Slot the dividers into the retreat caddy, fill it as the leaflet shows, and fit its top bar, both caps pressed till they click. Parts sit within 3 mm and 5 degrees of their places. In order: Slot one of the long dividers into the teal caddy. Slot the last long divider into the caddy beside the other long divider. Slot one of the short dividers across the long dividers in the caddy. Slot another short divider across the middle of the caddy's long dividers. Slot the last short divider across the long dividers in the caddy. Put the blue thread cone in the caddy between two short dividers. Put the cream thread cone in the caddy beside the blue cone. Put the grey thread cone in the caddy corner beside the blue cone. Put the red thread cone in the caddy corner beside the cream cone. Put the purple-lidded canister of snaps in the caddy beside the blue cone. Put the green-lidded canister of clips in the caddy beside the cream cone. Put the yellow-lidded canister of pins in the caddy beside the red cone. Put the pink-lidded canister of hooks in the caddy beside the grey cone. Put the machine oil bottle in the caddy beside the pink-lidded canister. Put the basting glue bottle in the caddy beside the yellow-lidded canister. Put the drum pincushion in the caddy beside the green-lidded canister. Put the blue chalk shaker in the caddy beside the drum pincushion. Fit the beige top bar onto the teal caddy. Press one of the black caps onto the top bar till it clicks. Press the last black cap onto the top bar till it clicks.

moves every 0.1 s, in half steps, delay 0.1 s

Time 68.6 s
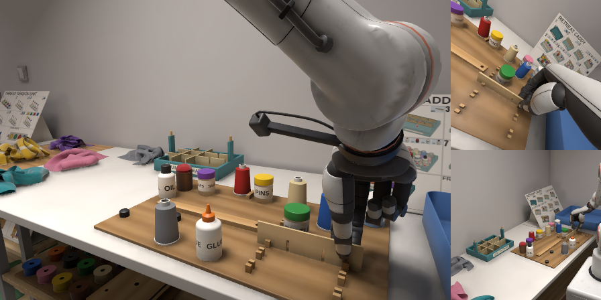C514 R544562351503600505551494586000t521556677i534578678m509578678r486557594l470555584e444443323

Rt503526489i497488495m499488494r500500496
Rt503525490r500500496l501501496
R497496501r500500496l501501497
R499484502t503524491r500500496l501501497
R499470502r500501496l500501497
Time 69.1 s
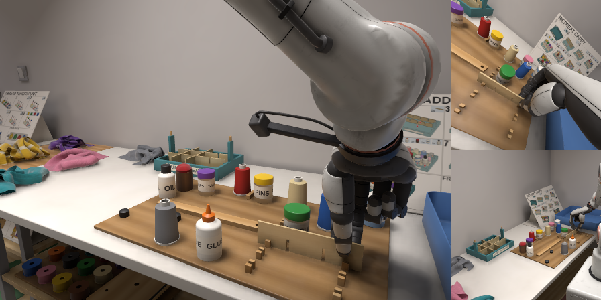C514 R544561351503600505551494586000t521558676i533577678m509577677r486557587l470557578e443442323

R498456499r500501496l500501497
R498450499
R498454499r499501496l500501497
R497468501
R497482501
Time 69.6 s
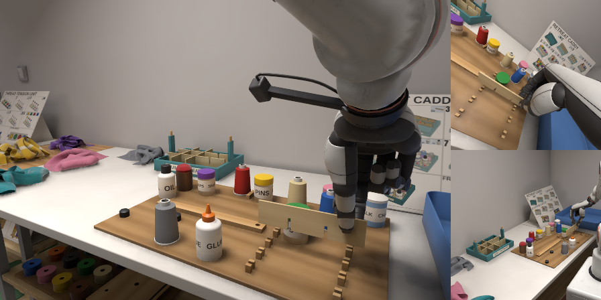C514 R544551351504600505551494586000t521558676i533577678m509577677r486558582l470559574e440438324

Rr500502498l500501499
R498498499
hold
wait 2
R496480505
R492462512
